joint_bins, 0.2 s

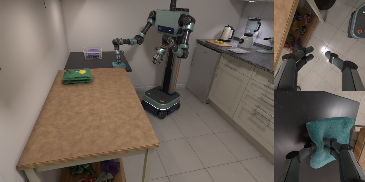R joints 27 11 69 30 -89 -70, 593 -246 -17, 15 34 -93, 37 85 37, 17, tips 0 -16 146, 12 18 148, -12 18 148. L joints 17 12 112 22 -111 8, 519 255 117, 27 -14 -95, -96 0 -27, 31, tips 0 24 145, 12 -24 146, -12 -23 146. Torso joints 692. Base. Camera 1629 1168 632, -60 -62 -50, -74 67 5

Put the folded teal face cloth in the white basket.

128 128 128 128 128 128 5 128 134 127 128 128 127 128 127 127 128 128 128 128 128 128 61 128 128 128 128 128 128 128 128 128 128 128 128 128
